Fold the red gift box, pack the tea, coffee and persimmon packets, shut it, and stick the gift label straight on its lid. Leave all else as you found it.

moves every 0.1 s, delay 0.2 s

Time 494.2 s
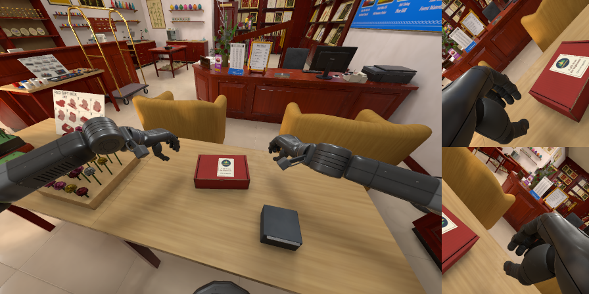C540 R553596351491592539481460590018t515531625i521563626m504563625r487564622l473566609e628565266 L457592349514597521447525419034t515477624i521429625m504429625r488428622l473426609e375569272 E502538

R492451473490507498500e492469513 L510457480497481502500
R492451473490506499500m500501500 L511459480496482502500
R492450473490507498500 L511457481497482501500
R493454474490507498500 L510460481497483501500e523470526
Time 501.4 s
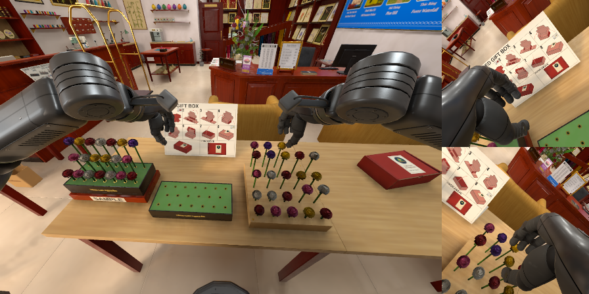C540 R548563332499598518495482598036t515521625i521572626m504572625r487573622l473575609e623543273 L463563336502598518488518402036t515478624i521428625m504427625r488427622l473425609e389552287 E502538

B555542496
B552539496
B548536497
B541531497
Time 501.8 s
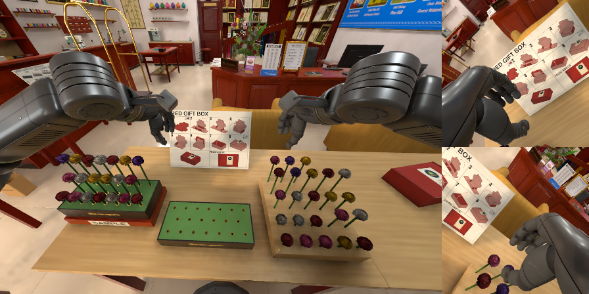C540 R548563332499598517495483598036t515521625i521572626m504572625r487573622l473575609e624543272 L463563335502598518487518402036t515478624i521428625m504427625r488427622l473425609e390552286 E502538

B535526498
B527520498
B519514499
B509507499
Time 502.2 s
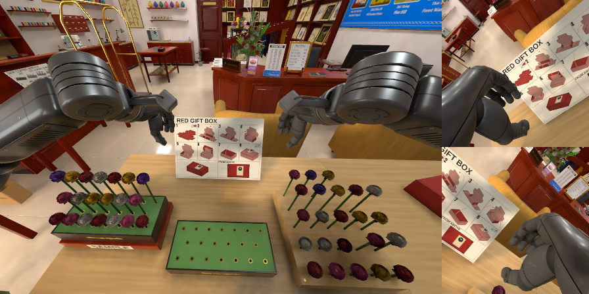C540 R548563331499598517495483598036t515521625i521572626m504572625r487573622l473575609e623543272 L463563335502598517488518402036t515478624i521428625m504427625r488427622l473425609e389552287 E502538

hold
hold
hold
hold
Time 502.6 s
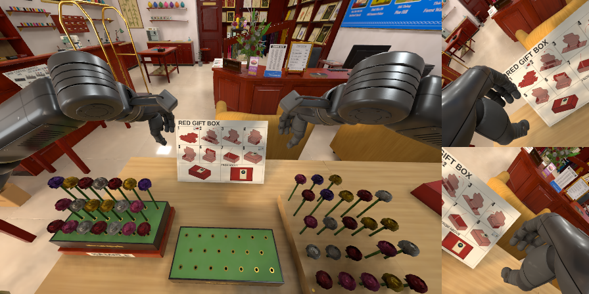C540 R548563331499598518495482598036t515521625i521572626m504572625r487573622l473575609e622543274 L463563335502598518487518402036t515478624i521428625m504427625r488427622l473425609e388552289 E502538

hold
hold
hold
hold
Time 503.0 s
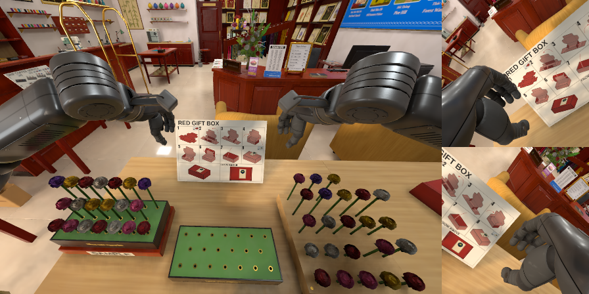C540 R548563332499598517495483598036t515521625i521572626m504572625r487573622l473575609e622543275 L463563336502598518487518402036t515478624i521428625m504427625r488427622l473425609e388552289 E502538

R500499502 L501499502
R495501521498499500500 L503501520498501500500
R490503543496498500500 L506503541496501500500
R487505558495497499500 L508505555495501501500
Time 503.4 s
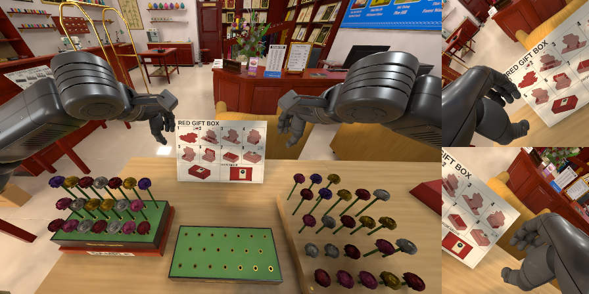C540 R548563333499598517495483598036t515521625i521572626m504572625r487573622l473575609e621543276 L463563337502598518487518402036t515478624i521428625m504427625r488427622l473425609e388552290 E502538

R487506560496497499500 L508506558496501501500
R487505558496497500500e469499527 L508506557496502501500
R487504557497497500500e467498527 L508505555496502500500e529497520
R488503556497497500500e463498527 L509504554497501500500
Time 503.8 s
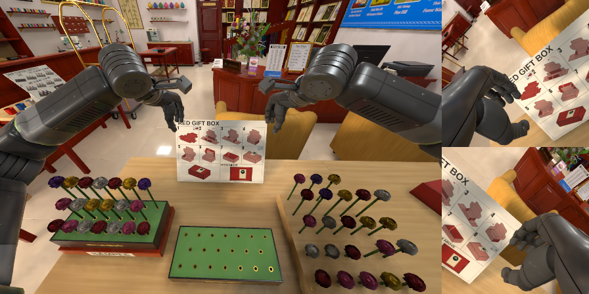C540 R543565354499599510491490599036t515521625i521572626m504572625r487573622l473575609e612544285 L466565357501599511486511402036t515478624i521428625m504427625r488427622l473425609e396553296 E502538

R487504557497497499500e458499528 L509503555497501500500
R487505558496498499500 L509504556497501501500
R487505557496498499500 L508505555496502501500
R489502548497498500500 L507502546
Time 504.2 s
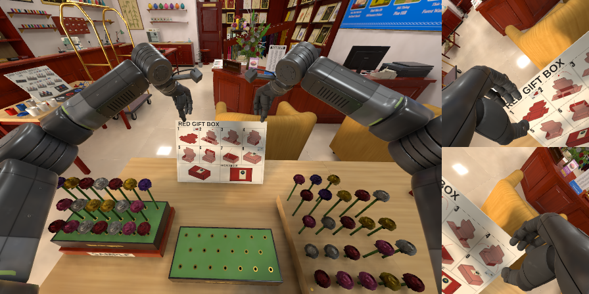C540 R538568377500600504487496599036t515521625i521572626m504572625r487573622l473575609e598544296 L470568378501600504483504401036t515478624i521428625m504427625r488427622l473425609e408552304 E502538

R492501537499498500500 L505502536498501500500
R493500531500498500500 L505500530
R494500525500499500500 L504499523499500500500
L503499513
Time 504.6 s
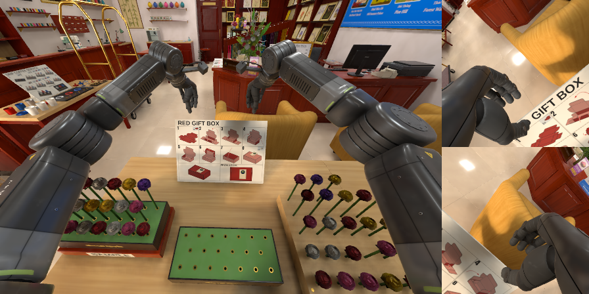C540 R535569394500600499485501599036t515521625i521572626m504572625r487573622l473575609e578543304 L472569395500600499482499402036t515478624i521428625m504427625r488427622l473425609e425549309 E502538

R499499504 L501499504
hold
hold
hold
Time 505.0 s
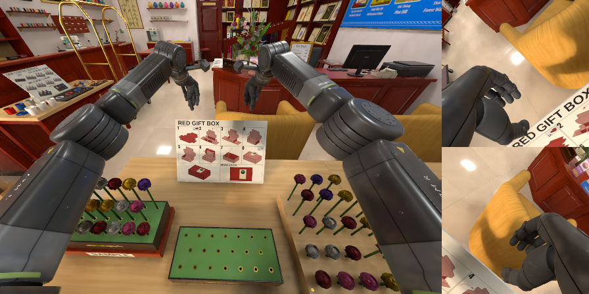C540 R533570400500600498484502599036t515521625i521572626m504572625r487573622l473575609e566542306 L474570401500600498482498402036t515478624i521428625m504427625r488427622l473425609e435546311 E502538

hold
hold
R501499497 L500499498
hold
R501499497
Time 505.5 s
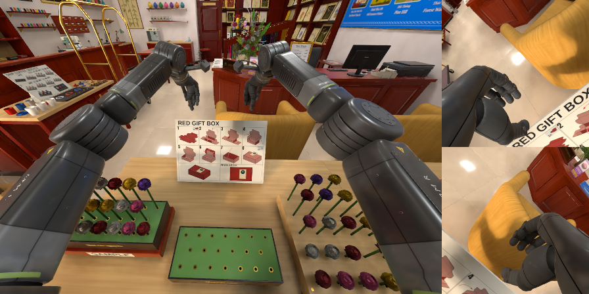C540 R533570400500600499484501599036t515521625i521572626m504572625r487573622l473575609e566542306 L473570401500600498482498402036t515478624i521428625m504427625r488427622l473425609e435546311 E502538

hold
hold
R500509495 L500509495
R500520492 L500519492
R501527490 L500527490
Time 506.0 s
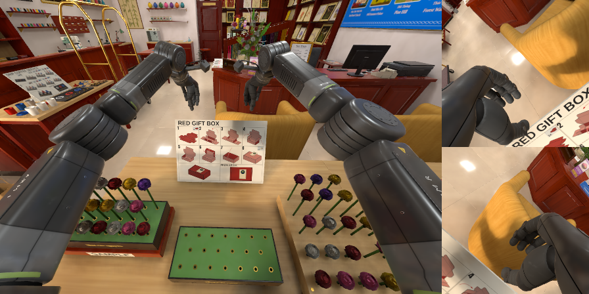C540 R534570400500600499484501599036t515521625i521572626m504572625r487573622l473575609e567542306 L473570401500600498482498402036t515478624i521428625m504427625r488427622l473425609e435546311 E502538

R500526491 L501526490
R500525490e515512498 L500526490e484514498
R500526490 L500526490e487514498
R500526490 L499525491500501500500
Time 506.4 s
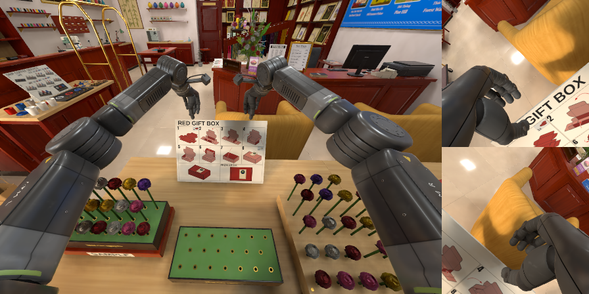C540 R533580397500600499484501599036t515521625i521572626m504572625r487573622l473575609e574548306 L474580397500600498482498402036t515478624i521428625m504427625r488427622l473425609e428553311 E502538

R500524491 L500524491
R500515494 L500516494
R500506497
hold
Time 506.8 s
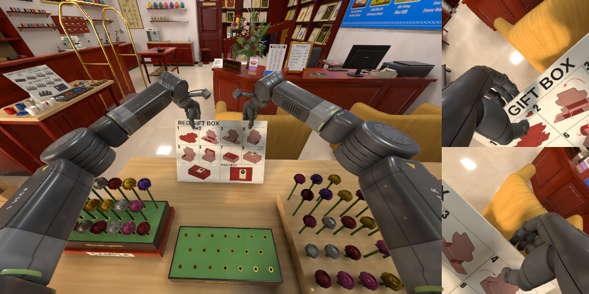C540 R533590393500600499484501599036t515521625i521572626m504572625r487573622l473575609e580553305 L473590394500600498481498402036t515478624i521428625m504427625r488427622l473425609e423559310 E502538

hold
hold
Rt500506500i500494500m500495500r500495500l500496500 Lt500495500i500505500m500505500r500505500l500505500
hold
Rt500506500i500494500m500495500r500495500l500496500 Lm500505500r500505500l500505500
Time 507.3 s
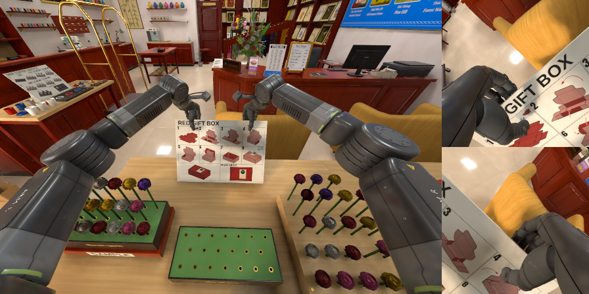C540 R533591393500600499484501599036t515521625i521572626m504572625r487573622l473575609e581554305 L473591394500600498481498402036t515478624i521428625m504427625r488427622l473425609e422560309 E502538

Rt500506500i500494500m500495500r500495500l500496500 Lt500497500i500505500m500505500r500505500l500505500
Rt500505500i500494500m500495500r500495500l500495500 Lt500497500m500505500r500505500l500505500
Rt500502500i500494500m500495500r500495500l500495500 Lt500497500i500505500m500505500r500505500l500505500
Rt500499500i500494500m500495500r500495500l500495500 Lt500497500i500505500m500505500r500506500l500505500
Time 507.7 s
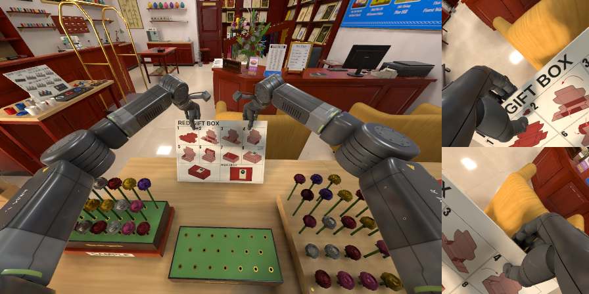C540 R533591393500600499484501599021t515529625i521564626m504565625r487566622l473570609e581554304 L473591394500600498481498402024t515473624i521434625m504434625r488434622l473432609e422560309 E502538

Ri500494500m500495500r500495500l500494500 Lt500496500i500505500m500505500r500505500l500505500
Ri500493500m500495500r500495500l500495500 Li500505500m500505500r500506500l500505500
Ri500493500m500495500r500495500l500494500 Lt500496500i500505500m500505500r500506500l500505500
Rm500495500r500495500l500494500 Lt500496500i500505500m500505500r500506500l500505500
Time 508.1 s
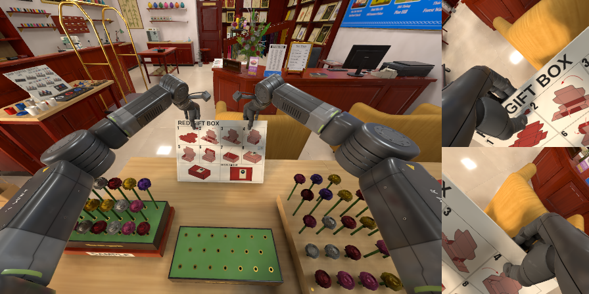C540 R533591393500600499484501599014t515529625i521557626m504559625r487559622l473563610e581554304 L473591394500600498481498402014t515469624i521440625m504440625r488441622l473438609e422560309 E502538

Rm500495500r500494500l500494500 Lt500496500i500505500m500505500r500506500l500505500
Rt500505499i499495499m500499500r500494500l500493500 Lt500496500i500506500m500505500l500505500
Rt502518495i499489496m500498498r500493500l500493500 Lt500494498i500504498m500501499r500503500l500505500
Rt503531489i498484493m501496496 Lt502481493i499511495m500503497
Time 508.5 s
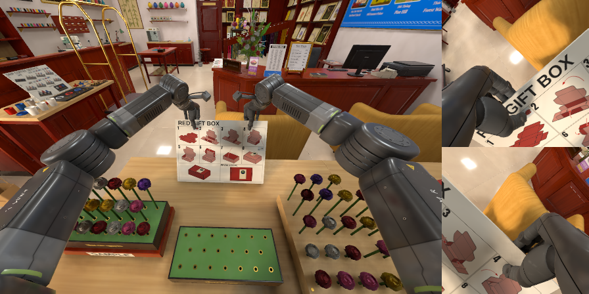C540 R533591393500600498484502599012t515527625i522553627m504553626r487553622l472555610e581554304 L473591394500600498481498402006t515466625i521445626m504446626r488448622l473444609e422560309 E502538

Rt504538484i498481492m501493496 Lt503469486i499517491m500505496
Lt504468485m500506497l501502499
Rt504534485i499480491 Lt503469485i498515493m500506497r500502500l501503499
R500499499 L501499499501500500500
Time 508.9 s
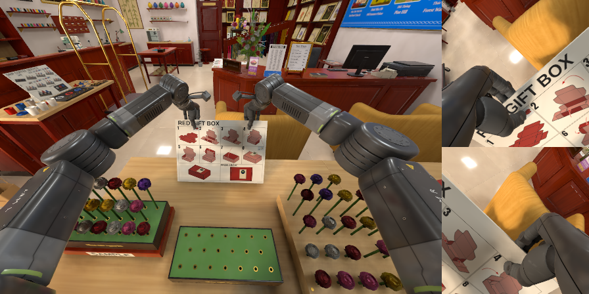C540 R533591393500600498485502599004t515531624i520552626m505548622r487547622l472549610e581553305 L473591394500600498481498402000t516463624i522448624m504449623r488450622l472447610e422560309 E502538

hold
Lt503471486r501504498l502503499
R500499499502499500500
hold
hold
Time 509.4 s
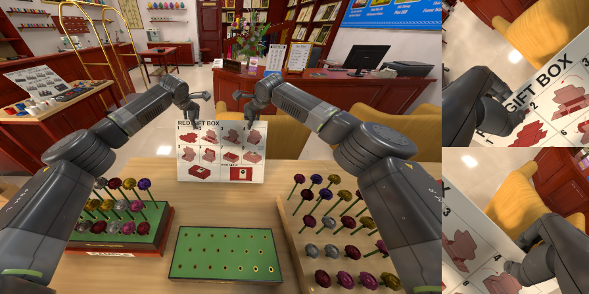C540 R533591393500600497485503599003t515531624i521551626m505547621r487547622l472549610e580553305 L473591394500600497481497402000t515462623i517448624m504450623r488451622l472447609e423560310 E502538

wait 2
R500497496 L500496496
R500493488 L500491488
R500489482t503533485m500498499 L500486480
R500486478 L500483475
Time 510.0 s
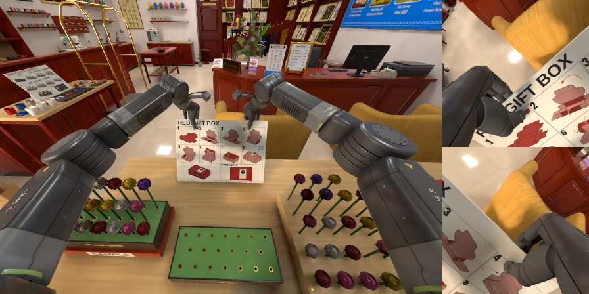C540 R533591393500600496485504599002t515531624i521551626m505547621r487547622l472549610e580553305 L473591394500600497481497402000t515462623i517448624m504450623r488451622l472448609e422560309 E502538

R500483477i498483492 L500478473
R500480476 L500473473t502472487m501506497r500504498l501502499
R500474476t503530487m500496498 L500464475i503517493m501508496r500505497l500501500
R500466477t502528488m500495497 L501454479e497477498
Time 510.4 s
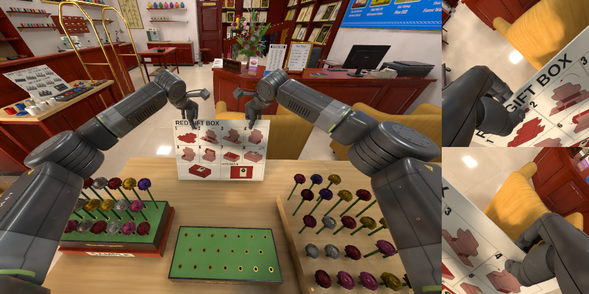C540 R533586385500600497484503599000t515534623i521548625m505547622r487547622l472549610e587551302 L473585385500600498481498402000t516461623i517448624m504450623r488451622l473450609e416559307 E502538

R500457481 L501446483e503471500
R500451486e498474498 L501442486t502471486m501506497r501502499e506467500
R500449487e495474497 L501444483
R500448487e494472496 L502445475499500500500
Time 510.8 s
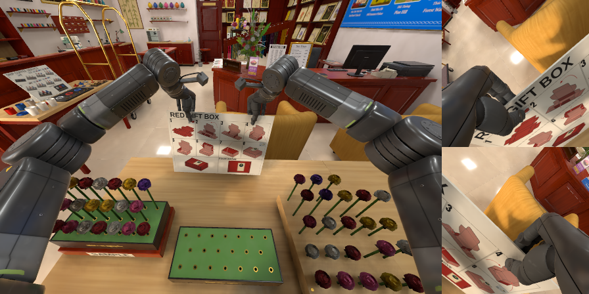C540 R533574377500600499484501599000t515536623i523549625m504548622r487547622l472549610e592546300 L473570377500600499481499402000t515462623i517449624m504451623r487453621l473450609e413552306 E502538

R501453479499500500500t502527488m500494496 L505454463498501500500
R503459468498500500500 L507465451497501500500
R504467457498501500500m501493496r501495497 L509472444496502500500
R505474450497501500500 L510476442496502500500t501471486i503518492m500507497r499500500e490482490
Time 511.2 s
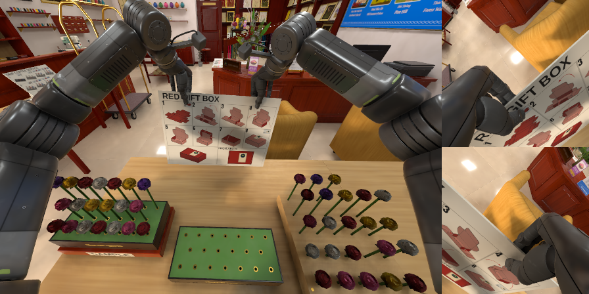C540 R534555372500600498485502599000t515536623i523549625m504548622r487547622l472549610e591536298 L474550368500600497481497402000t515461623i517449625m505451623r488454621l473451609e414540305 E502538

R505479447497501500500 L508481453497502500500e490480489
R505480447496501500500 L505490474498501500500r500502499
R503485458 L503497491
R501492478498501500500 Lt500471486i501517492
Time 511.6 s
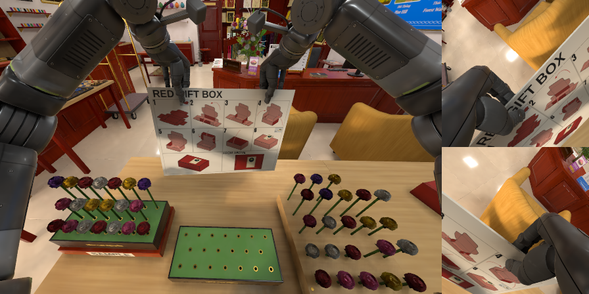C540 R536544354500600495486505599000t514535624i522548625m505548622r487547622l472549610e597531293 L476541348499600494479494402000t515461623i518448625m504451624r487454620l473451609e410534301 E502538

Rt502528487m500494495r501499499
R499499499 Li500514493r502504498
Li498511495
L500497497
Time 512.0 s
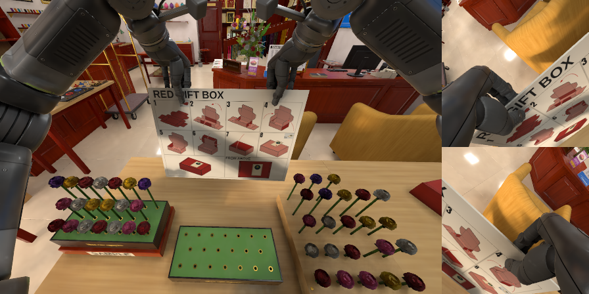C540 R537540344500600493487507599000t515535624i522549625m506547621r488544620l472549610e601529290 L476540346499600492478492403000t515462624i522449625m504451624r487453621l473451609e410533301 E502538

R499494497r500500501e498501503 L500492497i501515493e504500503
R499486497e494500506 L501485498i499514494r500504498e508498505
R499477498e491497509 L501478499e511494506
R499472499t502527488m498493496r500498499e489492509 L501472499e512489505
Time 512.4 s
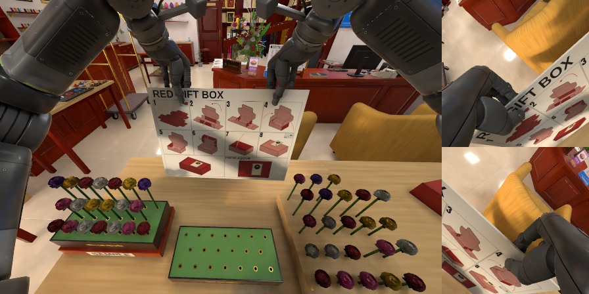C540 R537540343500600492487508599000t515536623i523549625m507547621r488545620l472549610e600529290 L476540346499600492478492403000t515461624i521448625m504450624r488452621l473451609e410534301 E502538

R499470500e490487507 L500470499t502471486i501516493e511484504
R500474499e492486505 L500473499e508484503
R499476499e492487505 L500476499e508485503
R499478500e493488505 L501478500i500514493m501507495r502505498e507486503
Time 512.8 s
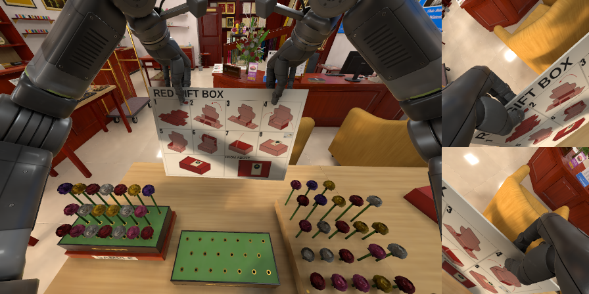C539 R537539345500600493487507599000t516536624i523549625m507547621r488545621l472549610e597535295 L477538348500600492478492403000t514461623i518449625m504450624r487452621l473451609e415538305 E502538

R499478500e492489506 L501478500i499513494e508486503
R499481500e492491506 L501480500i498511495e508489504
R499487500e493497507 L501487499i496509496e507495505
Rm498492495r501498499e495503505 Lt502472486i498512495m499508496e505501504
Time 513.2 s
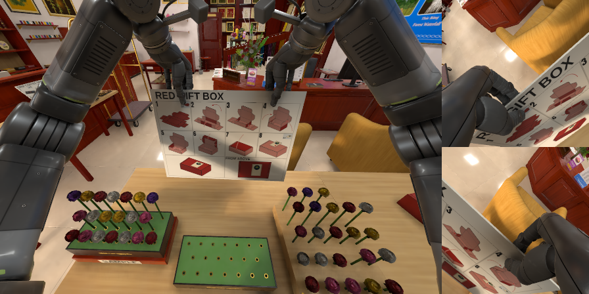C538 R537539347500600492487508599000t516535624i523549625m507547621r488545621l472549610e594539299 L477539350500600492479492403000t515462624i524448625m505450624r488453621l473451609e417541308 E502538

hold
R499501498
hold
Rm501494496
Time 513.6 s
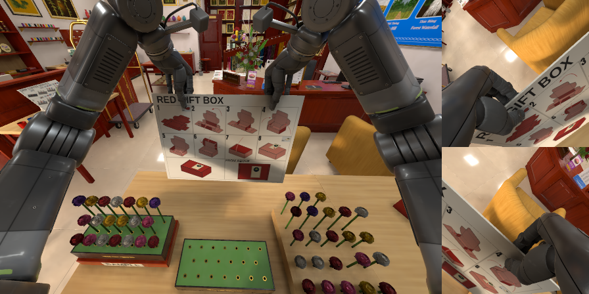C538 R537542348500600492487508599000t516535624i523549625m504547621r488544621l472549610e592544301 L477542350499600492478492403000t515461623i523448626m503450624r488452622l473451609e419546309 E502538

hold
B498497500
Lt503472486i497513494m502507496r501506497 B495492500
B492485500
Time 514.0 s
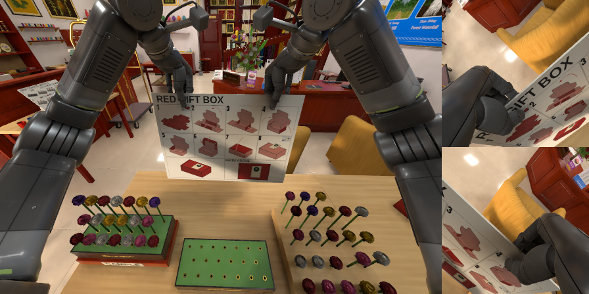C538 R537541348500600492487507599000t516535624i523549625m503546621r488544621l472549610e592544301 L477541350499600492478492403000t515461623i523448626m503450624r488452622l473451609e419546310 E502538

B488478499
Lt504472487i499514494 B484471499
B479465499
Rt501527488i497484492m502493495r500497498 B477460500
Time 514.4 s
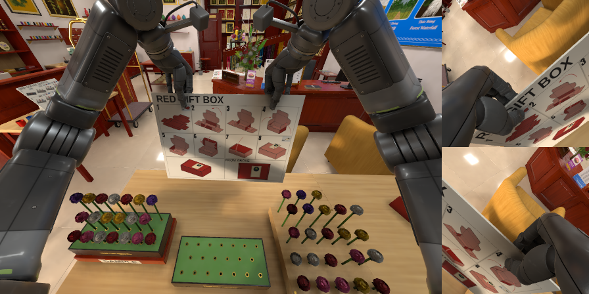C538 R537541347500600492487508599000t516535624i523549625m503546621r488544621l472549610e594544300 L477541350500600492478492403000t514461623i520448625m503450624r488452622l473451609e421545309 E502538

B474454499
B471449499
B468445499
B466442499
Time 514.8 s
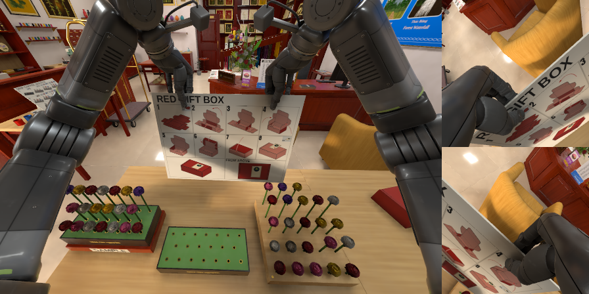C538 R537541347500600492487508599000t515536623i520549625m505547621r488544620l472549610e593544301 L477541350500600492478493403000t514461624i520448625m503450624r488452622l473451609e420546309 E502538

B465440499
B464437499
B463435499
B462433498
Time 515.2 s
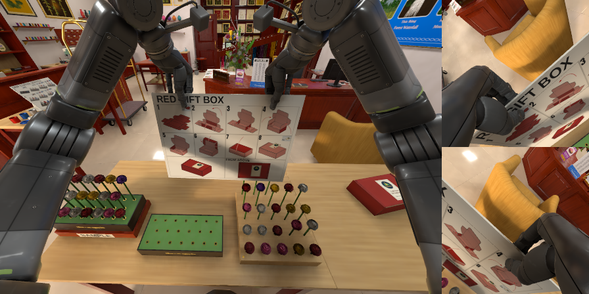C538 R537541348500600492487508599000t515536623i519549625m505547621r488544620l472549610e593544300 L477541350500600492478492403000t514461624i520448625m504450624r488452622l473451609e419546309 E502538

B462434498
B463435499
Lt505473487m501508496r501507496 B463436499
B464437499
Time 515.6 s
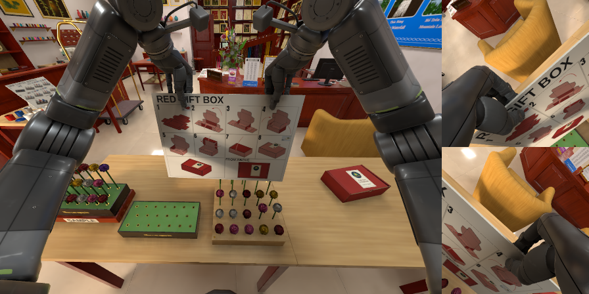C538 R537542348500600492487508599000t515536623i519549625m505547621r488544620l472549610e592544301 L477541350500600492478492403000t514461624i520448625m504450624r488452622l473451609e419546310 E502538

B466440499
B467443499
Rt500526488i500485493m500492494 B470449499
B472452499
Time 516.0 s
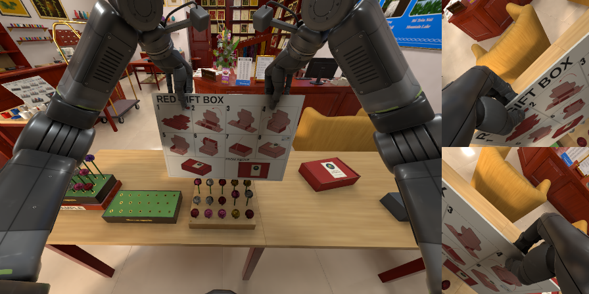C538 R537542348500600492487508599000t515536623i519549625m505547621r488544620l472549610e592544301 L477541351500600492478492403000t515461624i520448625m503450624r488453621l473451609e419546310 E502538

B476458499
R496498500 B478462499
B482468499
B486475499
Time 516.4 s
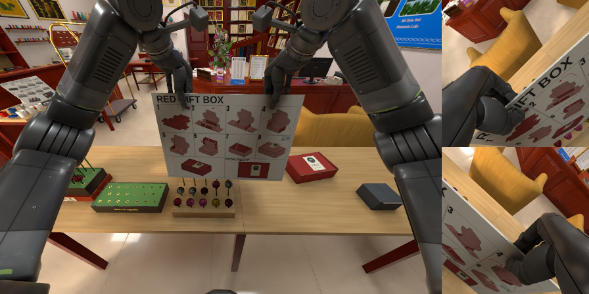C538 R536542348499600492487507599000t514536623i520549625m504547620r488544620l472549610e591544302 L477541351499600492478492403000t515461624i520448625m503450624r487453621l473451609e418546310 E502538

B489481500
B493487500
hold
B500495500
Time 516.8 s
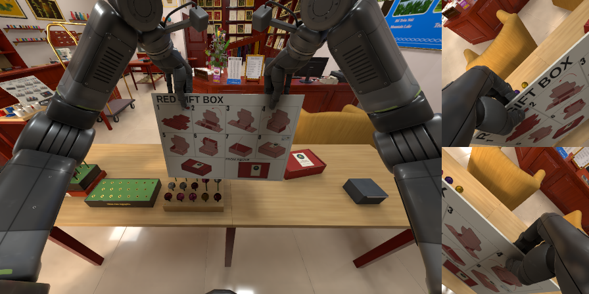C538 R536541348499600492487508599000t514536623i520549625m504547620r488544620l472549610e591544302 L476541351499600492478492403000t515461624i520448625m503450624r487453621l473451609e418546310 E502538

B503489500
B505478500
B507468500
B509459500
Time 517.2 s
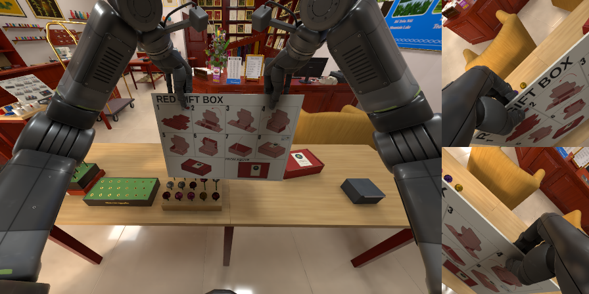C538 R537541348500600492487508599000t514536623i520549625m504547620r488544620l472549610e594544301 L477542351500600492478492403000t515461624i520448625m503450624r487453621l473451609e421546310 E502538

B511452499
L501498499 B512445499
B513441500
B514437500
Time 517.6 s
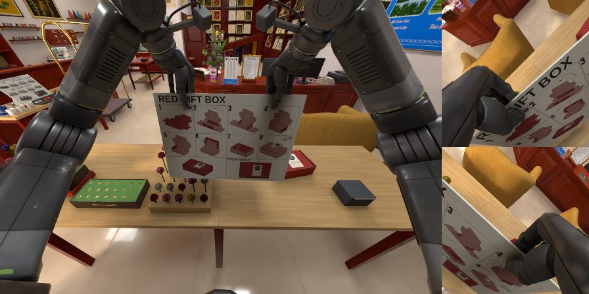C538 R538541348500600492487507599000t514536623i520549625m504547620r488544620l472549610e594544301 L478541351500600492478492403000t515461624i520448625m503450624r487453621l473451609e421545310 E502538

B514437500
B514436499
Rt499526489 B514436499
B513439499
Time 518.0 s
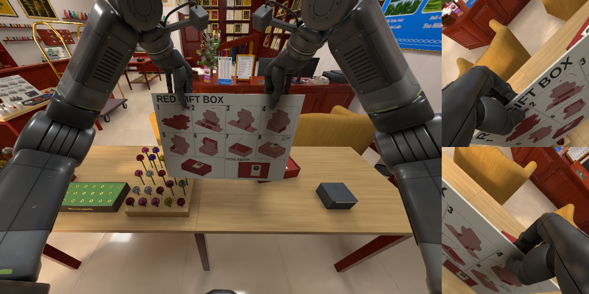C538 R537541348500600492487508599000t514536623i520549625m504547620r488544620l472549610e592544301 L477541351500600492478492403000t515461624i520448625m503450624r487453621l473451609e419546309 E502538

B512444500
B511450500
B510457500
B508465500
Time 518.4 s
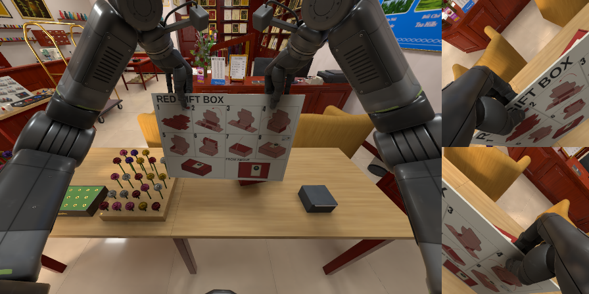C538 R537542348499600492487508599000t514536623i520549625m504547620r488544620l472549610e591544301 L477541350499600492478492403000t515461624i520448625m503450624r487453621l473451609e418546309 E502538

B505475500
B503484500
hold
Li500513494m502508495
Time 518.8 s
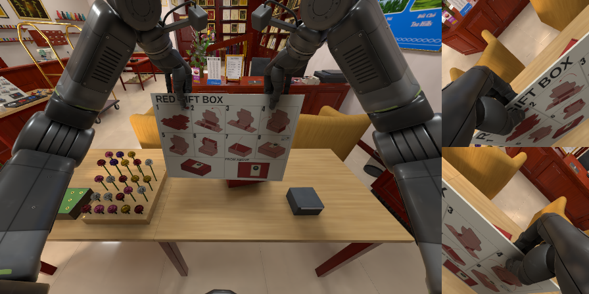C538 R536542348499600492487508599000t514536624i520549625m504547620r488544620l472549610e590543301 L476541350499600492478492403000t515461624i520448625m503450624r487453621l473451609e417546309 E502538

hold
hold
Li498511495m499507496
hold
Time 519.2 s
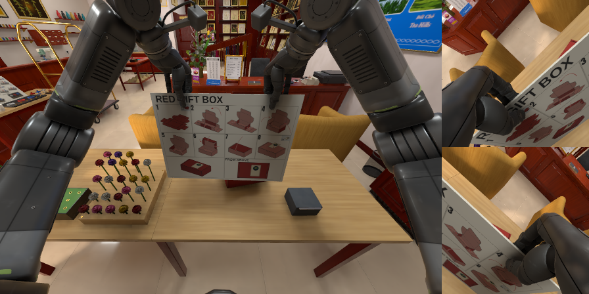C538 R536541348500600492487508599000t514535624i520549625m504547620r488544620l472549610e592543301 L476541350500600492478492403000t516462624i522448625m505450624r488453621l473451609e419546310 E502538

hold
Li499513494m501508495r502507496
hold
hold
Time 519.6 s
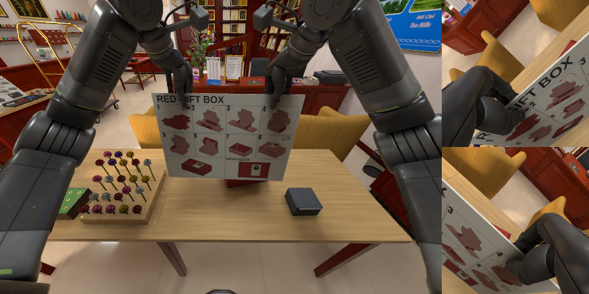C538 R537541348500600492487508599000t514536624i520549625m504547620r488544620l472549610e592544301 L477541350500600492478492403000t515461624i520448625m503450624r488453621l473451609e419546309 E502538

L499499499500499500500
R499502495 L499502495
R494514481e513501494 L494514480e479504492
R488529466499500500500e523499488 L489528465499499500500e460505483
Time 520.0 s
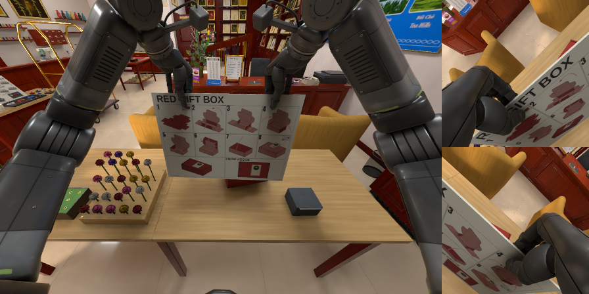C538 R537541348500600492487508599000t514536624i520549625m504547620r488544620l472549610e592544301 L477541350500600492478492403000t515461624i520448625m504450623r488453621l473451609e419546310 E502538

R484539458498499500500i500486494m501491494r501496498e528497484 L485539458498499500500e451504476
R485545462e525497484 L486545461e454504474
R490551475498499500500e523500485 L490551474498499500500e462506476
R496556487i501484493m500491494r502497498e518511490 L495557486e472515481
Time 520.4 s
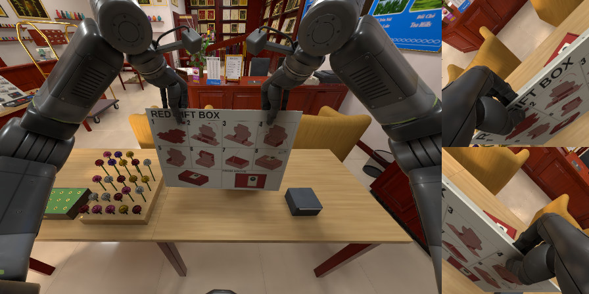C538 R533551338500600492487508599000t513535624i519549625m504547620r487544620l472549610e599544297 L473551340499600492479492403000t515462624i520449625m504451623r488453621l473451609e406547304 E502538

R500557496e513523495 L499558496e483524488
R501555500e510528497 L501556499e487528493
R501550500i499488494 L501550499
R500545498i499489495 L500546498
